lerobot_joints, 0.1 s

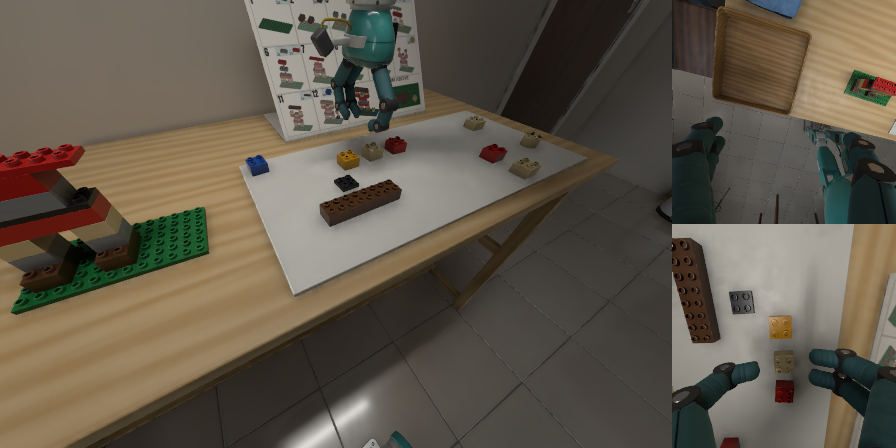R joints 91 82 -93 106 92 -65 52, 453 -337 839, 0 0 -100, 99 -15 0, 47, tips 0 -32 130, 12 32 130, -12 32 131. L joints 107 94 -68 96 -71 106 -60, 441 400 1125, 1 0 -100, 0 -100 0, 126, tips 0 75 145, 12 -74 147, -12 -74 147. Torso joints 454. Base. Head -39 46. Camera 169 -51 998, 54 -44 -72, -63 -78 0
{"right_j1.pos": 90.5, "right_j2.pos": 81.6, "right_j3.pos": -92.5, "right_j4.pos": 106.1, "right_j5.pos": 91.9, "right_j6.pos": -64.9, "right_j7.pos": 52.0, "right_grip.pos": 37, "right_thumb_x.pos": 0.0, "right_thumb_y.pos": -32.3, "right_thumb_z.pos": 129.6, "right_index_x.pos": 11.5, "right_index_y.pos": 31.8, "right_index_z.pos": 130.3, "right_middle_x.pos": -11.5, "right_middle_y.pos": 31.6, "right_middle_z.pos": 130.9, "left_j1.pos": 106.9, "left_j2.pos": 93.7, "left_j3.pos": -68.0, "left_j4.pos": 95.6, "left_j5.pos": -71.4, "left_j6.pos": 105.9, "left_j7.pos": -60.2, "left_grip.pos": 100, "left_thumb_x.pos": 0.0, "left_thumb_y.pos": 75.1, "left_thumb_z.pos": 145.4, "left_index_x.pos": 11.5, "left_index_y.pos": -74.0, "left_index_z.pos": 146.6, "left_middle_x.pos": -11.5, "left_middle_y.pos": -74.0, "left_middle_z.pos": 146.6, "t1.pos": 453.6, "forward.pos": 0.0, "left.pos": 0.0, "turn_left.pos": 0.0, "pan.pos": -38.9, "tilt.pos": 45.7}

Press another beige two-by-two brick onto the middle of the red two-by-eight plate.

{"right_j1.pos": 87.5, "right_j2.pos": 83.5, "right_j3.pos": -92.9, "right_j4.pos": 104.0, "right_j5.pos": 91.2, "right_j6.pos": -62.2, "right_j7.pos": 47.4, "right_grip.pos": 37, "right_thumb_x.pos": 0.0, "right_thumb_y.pos": -32.4, "right_thumb_z.pos": 129.5, "right_index_x.pos": 11.5, "right_index_y.pos": 32.4, "right_index_z.pos": 130.6, "right_middle_x.pos": -11.5, "right_middle_y.pos": 31.6, "right_middle_z.pos": 131.0, "left_j1.pos": 106.8, "left_j2.pos": 93.6, "left_j3.pos": -68.1, "left_j4.pos": 95.5, "left_j5.pos": -71.4, "left_j6.pos": 105.9, "left_j7.pos": -60.3, "left_grip.pos": 100, "left_thumb_x.pos": 0.0, "left_thumb_y.pos": 75.1, "left_thumb_z.pos": 145.4, "left_index_x.pos": 11.5, "left_index_y.pos": -74.0, "left_index_z.pos": 146.6, "left_middle_x.pos": -11.5, "left_middle_y.pos": -74.0, "left_middle_z.pos": 146.6, "t1.pos": 453.6, "forward.pos": 0.0, "left.pos": 0.0, "turn_left.pos": 0.0, "pan.pos": -38.8, "tilt.pos": 45.7}
